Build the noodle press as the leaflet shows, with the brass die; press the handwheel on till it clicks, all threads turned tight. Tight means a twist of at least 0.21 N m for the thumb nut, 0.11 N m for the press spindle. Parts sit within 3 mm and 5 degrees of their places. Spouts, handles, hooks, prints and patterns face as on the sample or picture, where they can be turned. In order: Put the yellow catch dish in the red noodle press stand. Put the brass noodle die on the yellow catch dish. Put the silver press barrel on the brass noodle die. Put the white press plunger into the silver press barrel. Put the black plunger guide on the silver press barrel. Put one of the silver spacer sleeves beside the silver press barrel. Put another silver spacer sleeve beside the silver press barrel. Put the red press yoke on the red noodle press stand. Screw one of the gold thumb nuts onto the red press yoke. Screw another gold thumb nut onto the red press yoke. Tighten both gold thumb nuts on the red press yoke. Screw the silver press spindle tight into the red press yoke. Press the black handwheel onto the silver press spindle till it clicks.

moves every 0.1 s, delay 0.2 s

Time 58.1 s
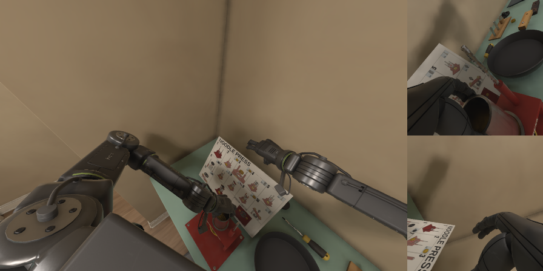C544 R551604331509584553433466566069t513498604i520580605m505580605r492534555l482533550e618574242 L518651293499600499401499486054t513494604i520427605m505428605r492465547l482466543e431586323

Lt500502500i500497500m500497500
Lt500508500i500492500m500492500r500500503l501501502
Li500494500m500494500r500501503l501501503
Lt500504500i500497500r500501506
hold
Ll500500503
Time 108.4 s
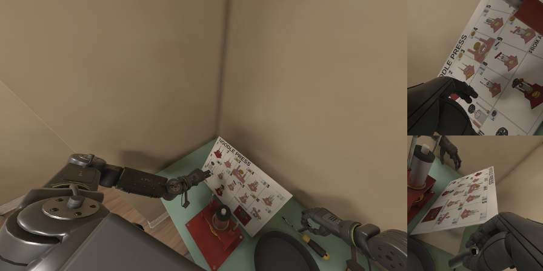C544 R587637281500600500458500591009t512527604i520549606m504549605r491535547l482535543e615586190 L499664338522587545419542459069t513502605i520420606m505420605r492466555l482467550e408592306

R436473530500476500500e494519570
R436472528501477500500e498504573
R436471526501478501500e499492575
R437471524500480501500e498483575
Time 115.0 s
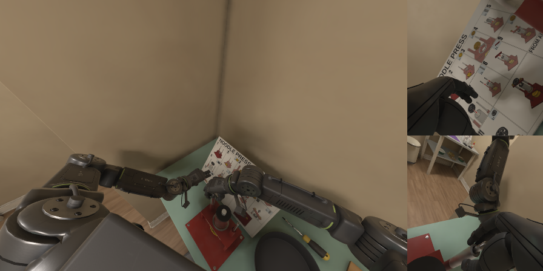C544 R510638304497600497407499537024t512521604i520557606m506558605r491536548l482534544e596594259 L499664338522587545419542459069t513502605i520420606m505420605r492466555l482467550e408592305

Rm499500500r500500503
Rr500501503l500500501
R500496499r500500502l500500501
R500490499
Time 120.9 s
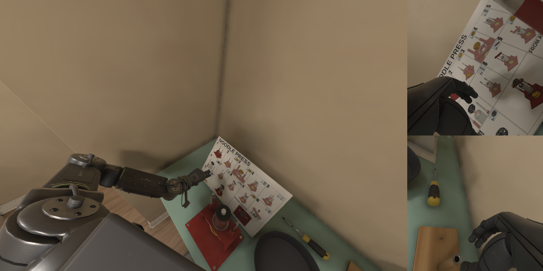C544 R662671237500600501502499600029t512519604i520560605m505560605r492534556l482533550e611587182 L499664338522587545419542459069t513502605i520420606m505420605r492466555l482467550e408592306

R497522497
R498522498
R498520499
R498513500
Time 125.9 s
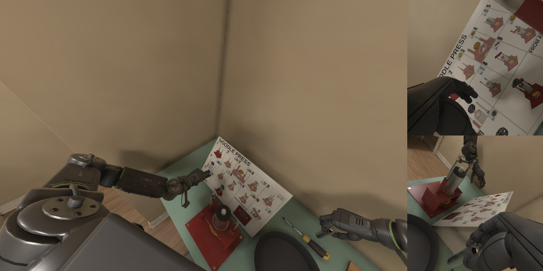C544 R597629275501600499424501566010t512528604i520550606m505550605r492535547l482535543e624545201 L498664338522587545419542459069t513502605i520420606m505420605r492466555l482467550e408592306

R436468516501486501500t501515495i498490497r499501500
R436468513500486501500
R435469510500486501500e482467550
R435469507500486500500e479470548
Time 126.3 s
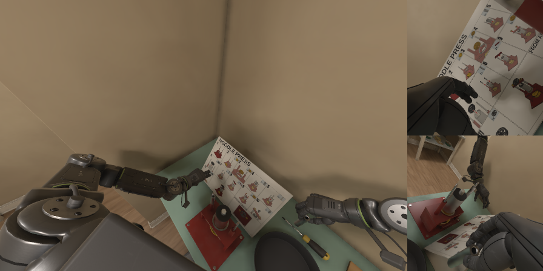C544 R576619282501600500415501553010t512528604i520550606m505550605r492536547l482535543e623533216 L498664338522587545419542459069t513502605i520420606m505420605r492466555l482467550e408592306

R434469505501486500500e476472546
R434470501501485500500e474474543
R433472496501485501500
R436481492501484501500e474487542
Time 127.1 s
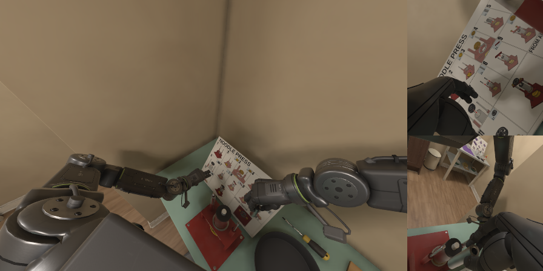C544 R535603283502600500402502521010t511528604i520550606m504550605r491536547l482535543e608517246 L499664338522587545419542459069t513502605i520420606m505420605r492466555l482467550e408592306

R497509498501498501500e505517506
hold
hold
hold
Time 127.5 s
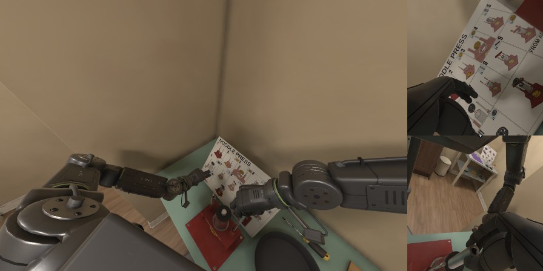C544 R528607281501600499401501512010t511528604i520550606m504550605r491536547l482535543e608525253 L499664338522587545419542459069t513502605i520420606m505420605r492466555l482467550e408592305

hold
hold
hold
R501500499
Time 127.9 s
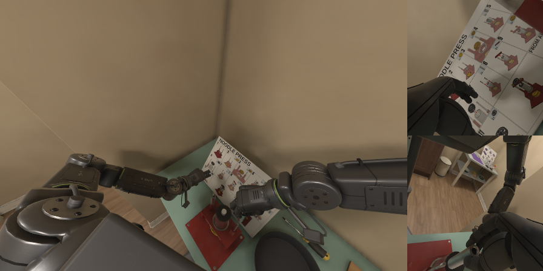C544 R528607281501600500401501512010t511528604i520550606m504550605r491536547l482535543e609525253 L499664338522587545419542459069t513502605i520420606m505420605r492466555l482467550e408592305

R502500498
Rt503515495i499490496m500493497
hold
hold
hold
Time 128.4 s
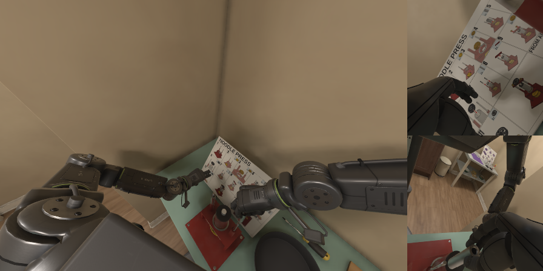C544 R528607281501600500401501512009t511527604i520549606m505550605r491536547l482535543e609526253 L499664338522587545419542459069t513502605i520420606m505420605r492466555l482467550e408592305

R500504498500500501500
R500509497499500503500
R500513496
R500515496499500503500
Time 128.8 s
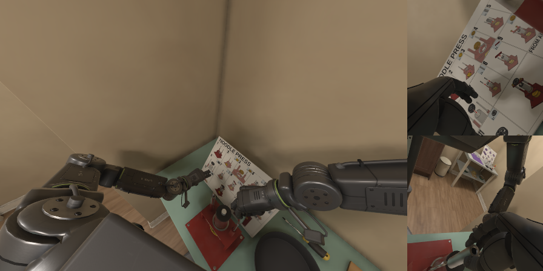C544 R529608281500600500401500512009t511527604i521549605m505550605r491536547l482535543e609526253 L499664338522587545419542459069t513502605i520420606m505420605r492466555l482467550e408592305

R500515497t504516495
R500513498
R500510498
hold
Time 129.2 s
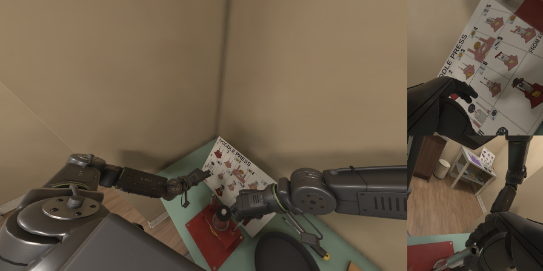C544 R528613280497600498401498512009t512527604i521549605m505550605r491536547l482535543e610530254 L499664338522587545419542459069t513502605i520420606m505420605r492466555l482467550e408592305

hold
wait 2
R500500499
L500500499
R500504499e501506500 L500504499e501504501
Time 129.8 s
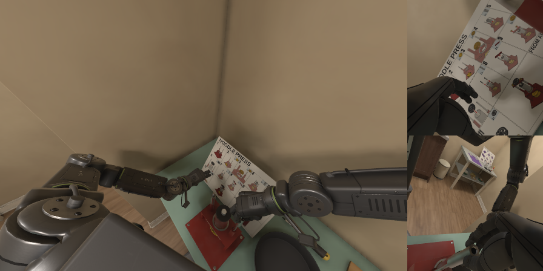C544 R528615280497600498401497512009t512527604i521549605m505550605r491536547l482535543e610531255 L499664338522587545419542459069t513502605i520420606m505420605r492466555l482467550e408592305

R500511498e501513499 L500511499e501511501
R500521498e501522500 L500520499e501520501
R500529498e500528501 L500529499e502528500
R500534499e499532503 L500534499e503532500
R500533499e500532502 L500533499e502532500
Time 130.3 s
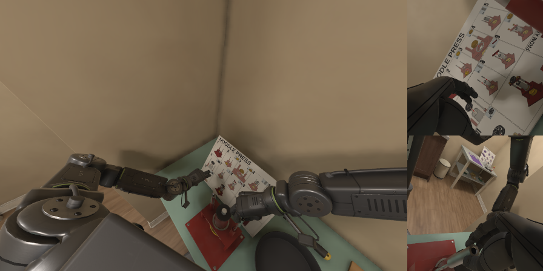C544 R529615280497600498401497512009t512527604i521549605m505550605r491536547l482535543e610532255 L499664338522587545419542459069t513502605i520420606m505420605r492466555l482467550e408592306

R500530498e500531500 L500530499e501530500
R500528498e501530499 L500527499e500529500
R500527498e501529499 L500527499e500529500
R500523498t504516494i497490495e502528497 L500523498e499527501
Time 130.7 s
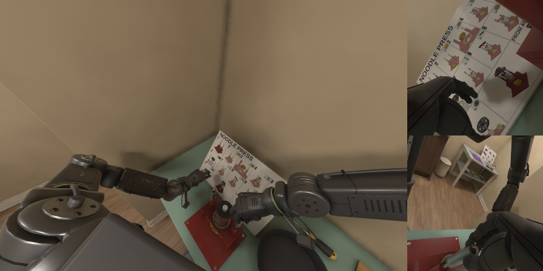C544 R529617280497600498401497512009t512527604i521549605m505550605r491536547l482535543e609532256 L498666338522587545419542459069t513502605i520420606m505420605r492466555l482467550e409593305

R500516499e502522496 L500517499e499520502
L500508499
hold
hold
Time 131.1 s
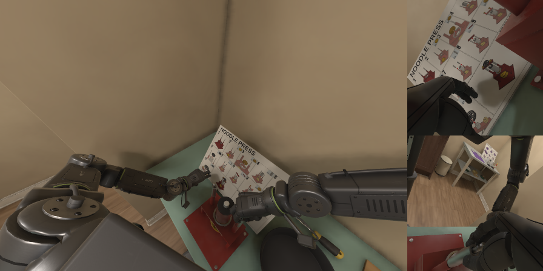C544 R529616280497600498401497512009t513528604i520550605m505550605r491536547l482535543e610531255 L499665338522587545419542459069t513502605i520420606m505420605r492466555l482467550e408592306

hold
R500501498t501512496i498492497m500496498
Rt500504499i499497499m500499499
Rt500499500i500501500m500501500
Rm500501500
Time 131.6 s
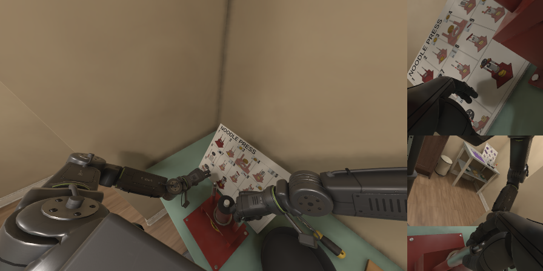C544 R529615280497600499401497512010t513527604i520550605m504549605r491536547l482535543e610531255 L498664338522587545419542459069t513502605i520420606m505420605r492466555l482467550e408592306

Rt501498500i500502500m500502500
Rt500498500i500502500m500502500
R500500499t500495500i500506500m500507500r500499501l500500501
Rt500494500i500507500m500508500r500500503l501498502
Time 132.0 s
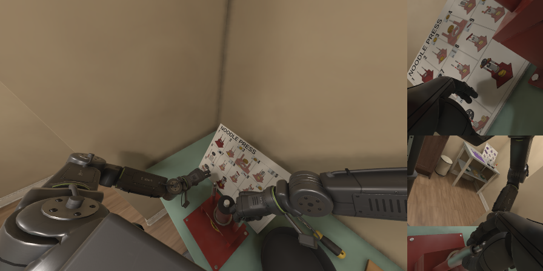C544 R529615280497600498401497512014t513525604i520552605m504551605r491536547l482535543e610531255 L499664338522587545419542459069t513502605i520420606m505420605r492466555l482467550e408592306

Rt500495500r500498505l500499504
Rm501503500r500499503l500499503
Rt499499500r500498503
Rr500499503l500500503
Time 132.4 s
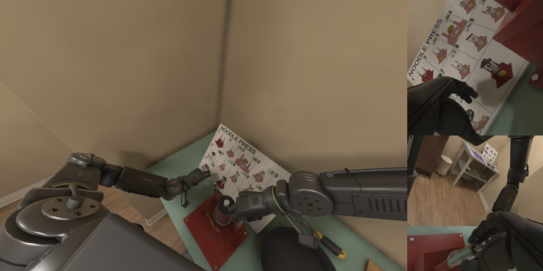C544 R529615280497600498401497512027t513520604i520559605m504559605r491535550l482533545e610531255 L498664338522587545419542459069t513502605i520420606m505420605r492466555l482467550e408592306

hold
hold
R500498498r500500501l501500501 L500498499
R500492498r500500501e501494500 L500492499e501493500
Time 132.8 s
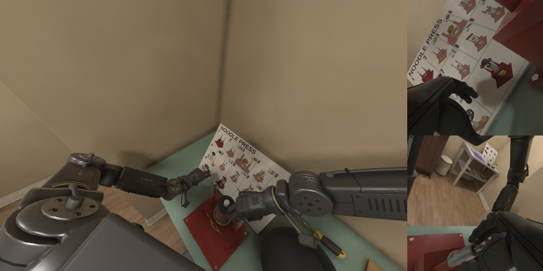C544 R529615280497600498401497512029t512519604i520560605m505560605r491533554l481533549e610531255 L498664338522587545419542459069t513502605i520420606m505420605r492466555l482467550e408592306

R500483499e501485500 L500483499e501484500
R500474499l500500501e501477499 L501474499e500476500
R500469499e502474498 L501468498e499472501
R500468498e502473497 L500467498e499471501
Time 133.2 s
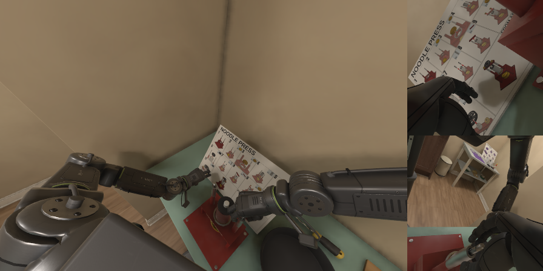C544 R529615280497600498401497512029t512519604i520560605m505560605r491533555l482533549e610532255 L498664338522587545419542459069t513502605i520420606m505420605r492466555l482467550e408593306

R500471498e501474499 L500470499e500472501
R500472499e501474500 L500472499e501473500
R500473499e500474501 L500472499e501473500
R500473499e500474500 L500472499e501473500
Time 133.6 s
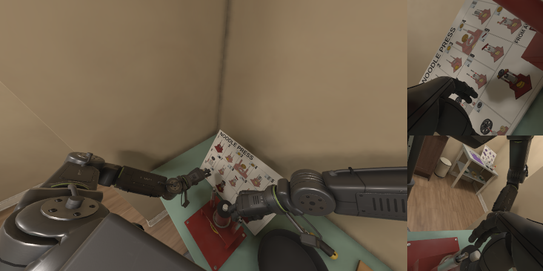C544 R529613280497600498401497512029t512519604i520560605m505560605r491533555l482533550e610532254 L498662338522587545419542459069t513502605i520420606m505420605r492466555l482467550e408592306

R500475498e500475501 L500475499e502475500
R500481498e499478503 L500481499e503479500
Re499487503
hold
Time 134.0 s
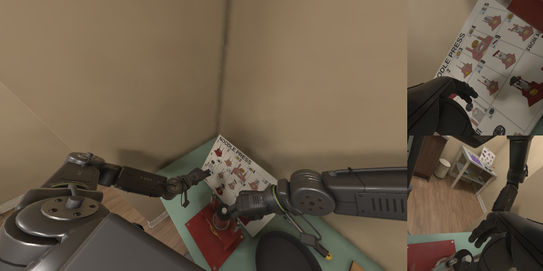C544 R529614280497600498401497512029t512519604i520560605m505560605r491533555l482533550e610532254 L498663338522587545419542459069t513502605i520420606m505420605r492466555l482467550e408592306

hold
hold
L500499499
R502499500501501500500
R508498504502502499500
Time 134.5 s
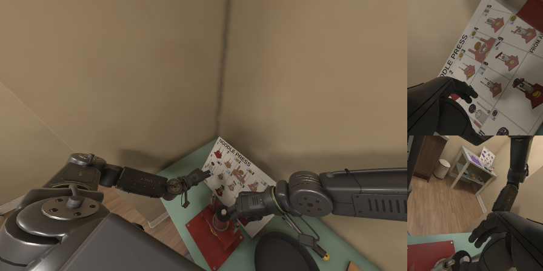C544 R529615280497600498401497512029t512519604i520560605m505560605r491533555l482533550e610531255 L499664338522587545419542459069t513502605i520420606m505420605r492466555l482467550e408592306

R518497511504504498500
R532495519507507496500
R547492525510510494500
R562489530513513492500
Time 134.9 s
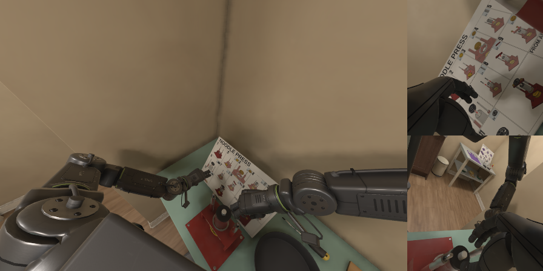C544 R532615283498600501401498515029t512519604i520560605m505560605r491533555l482533550e611531253 L499664338522587545419542459069t513502605i520420606m505420605r492466555l482467550e408592306

R576485531515516491500e523499445
R589482529517519489500e524503434
R601479524518522488500e522510426
R610478516518525488500
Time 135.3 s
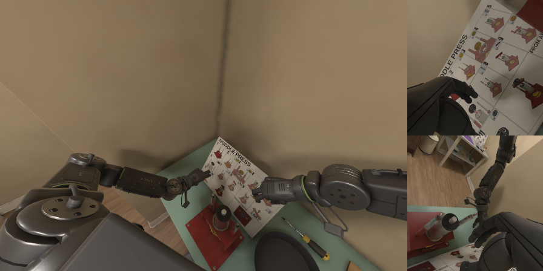C544 R552611293508599515404503529029t512519604i520560605m505560605r491533555l482533550e617530240 L499664338522587545419542459069t513502605i520420606m505420605r492466555l482467550e408592306

R615479505518527489500
R616483492517528490500
R612491481515528492500
R603502472513528494500
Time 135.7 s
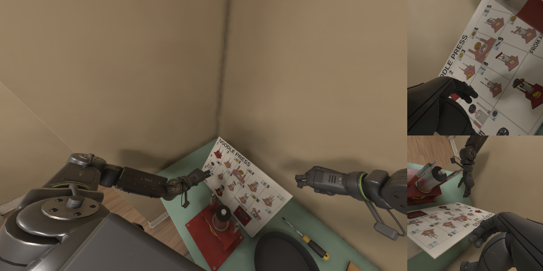C544 R588604299525592530416505555029t512519604i520560605m505560605r491533555l482533550e624535214 L498664338522587545419542459069t513502605i520420606m505420605r492466555l482467550e408592306

R590515466511528497500e483577435
R573529465509526500500e476584448
R554541470508524503500e469591463
R534550478507520506500e463594480
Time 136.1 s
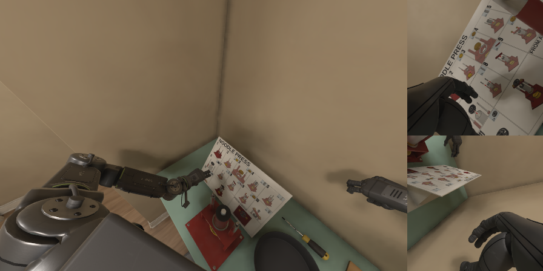C544 R621605291539586533437499578029t512519604i520560605m505560605r491533555l482533550e622554189 L498664338522587545419542459069t513502605i520420606m505420605r492466555l482467550e408592306

R514556489505516508500e459593495
R497558502504512510500e456589510
R482556514504508511500e455582522
R470550524504505511500e455572530
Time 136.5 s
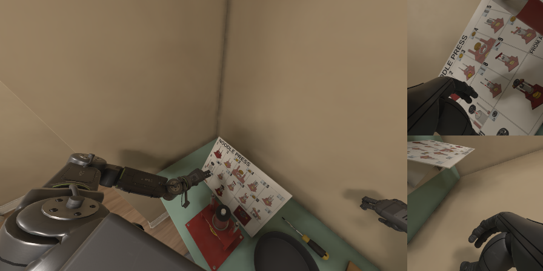C544 R633621284540586530456489589029t512519604i520560605m505560605r491533555l482533550e611584179 L498664338522587545419542459069t513502605i520420606m505420605r492466555l482467550e408592306

R462542531504502511500e457561535
R459534534504500510500e460550538
R459525534503498509500e464540537
R462518532503497507500e469530534
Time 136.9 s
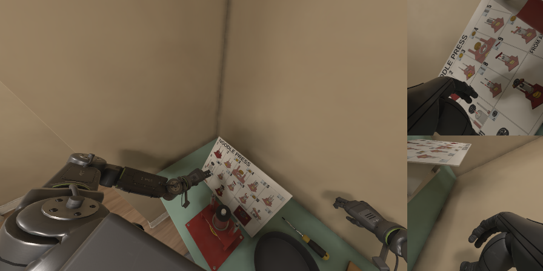C544 R624637291531590532463480591029t512519604i520560605m505560605r491533555l482533550e597608187 L499664338522587545419542459069t513502605i520420606m505420605r492466555l482467550e408592306

R468512527502497505500e476522528
R476507520502498503500e483514521
R485503511501498502500e490508512
hold
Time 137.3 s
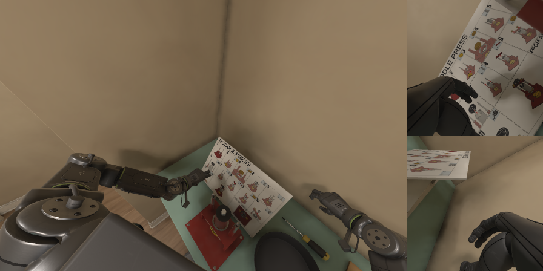C544 R613644302523591535463475589029t512519604i520560605m505560605r491533555l482533550e587620198 L499664338522587545419542459069t513502605i520420606m505420605r492466555l482467550e408592306

hold
hold
hold
L502494497500499499500
L504487495
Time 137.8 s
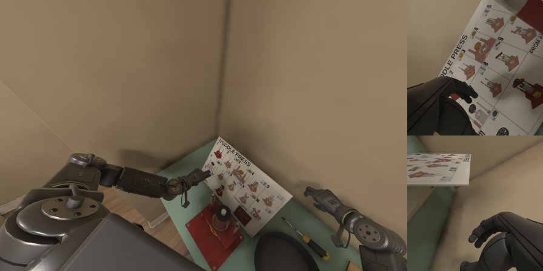C544 R610644304521591536462474589029t512519604i520560605m505560605r491533555l482533550e584622201 L499664338522587545419542459069t513502605i520420606m505420605r492466555l482467550e408592306

L509475490501498499500
L514464486502496500500
L520453482502495499500
L524447481503493499500e508497510
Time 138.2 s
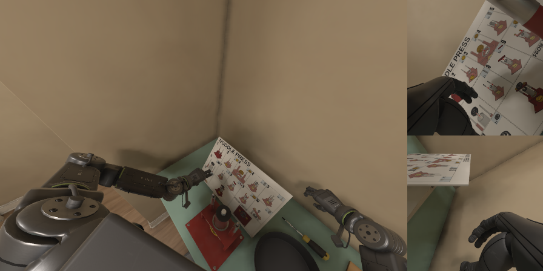C544 R610644304521591536462474589029t512519604i520560605m505560605r491533555l482533550e584622201 L500661337522586545420543458069t513502605i520420606m505420605r492466555l482467550e408591306

L528444481502493498500e515500513
L533445484502494498500
L539449491500498497500
L546454498497502497500
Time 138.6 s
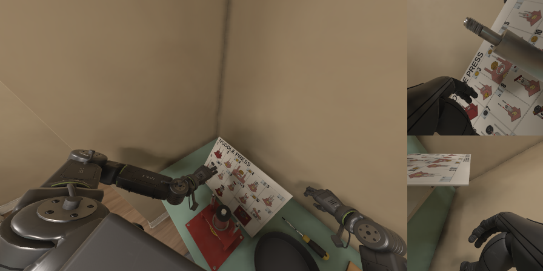C544 R610644304521591536462474589029t512519604i520560605m505560605r491533555l482533550e584622201 L507645332520585549423545454069t513502605i520420606m505420605r492466555l482467550e410590309

L551460506495506496500
L554465511494509497500e540491527
L553470513494509497500e539488526
L549473513494508498500
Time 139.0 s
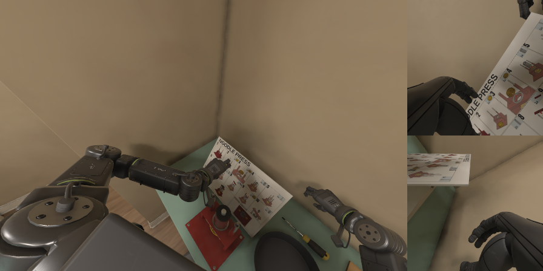C544 R610644304521591536462474589029t512519604i520560605m505560605r491533555l482533550e584622201 L521630330523585547425546453069t513502605i520420606m505420605r492466555l482467550e420592315

L538478510496506498500
L526484507497504498500
L514491503
hold
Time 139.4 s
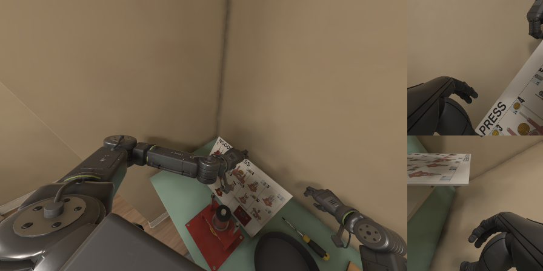C544 R610644304521591536462474589029t512519604i520560605m505560605r491533555l482533550e584622200 L537621334528588539422545457069t513502605i520420606m505420605r492466555l482467550e432588323

L501498500500501500500
hold
L499499499
hold
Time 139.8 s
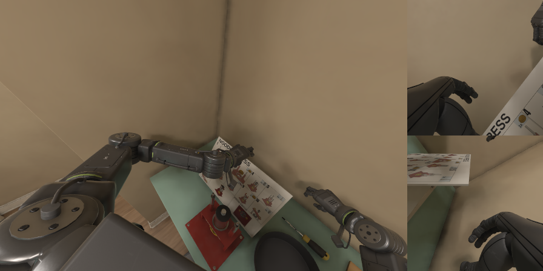C544 R610644304521591536462474589029t512519604i520560605m505560605r491533555l482533550e584622201 L541619335530588537421545457069t513502605i520420606m505420605r492466555l482467550e435587324

B499498500
B496493500
B492486500
B488478501
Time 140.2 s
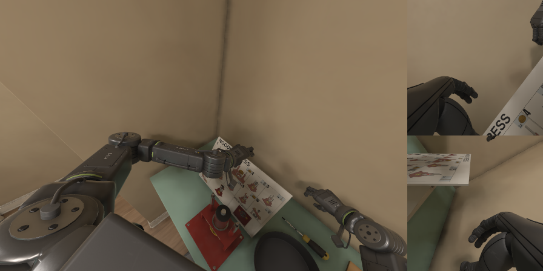C544 R610644304521591536462474589029t512519604i520560605m505560605r491533555l482533550e584622200 L541619335530588537421545458069t513502605i520420606m505420605r492466555l482467550e435587324

B484471501
B481465501
B477459501
B474453501
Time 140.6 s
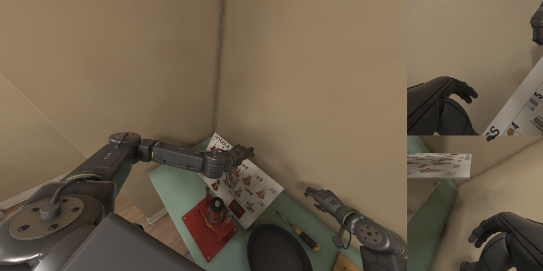C544 R610644303521591536462474589029t512519604i520560605m505560605r491533555l482533550e583622201 L542619334530588537421545458069t513502605i520420606m505420605r492466555l482467550e435587325

B472449501
B470446501
B468443501
B467440501
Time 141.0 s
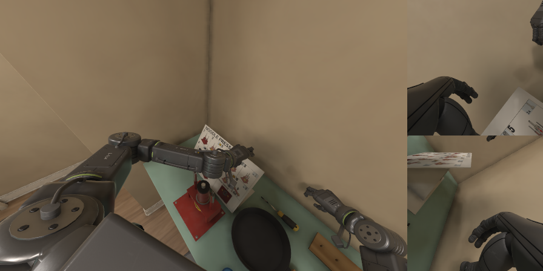C544 R610644303521591536462474589029t512519604i520560605m505560605r491533555l482533550e582622203 L541619335530588537421545458069t513502605i520420606m505420605r492466555l482467550e433587326

B467439501
R500500499 B467439502
B467440502
B468442501
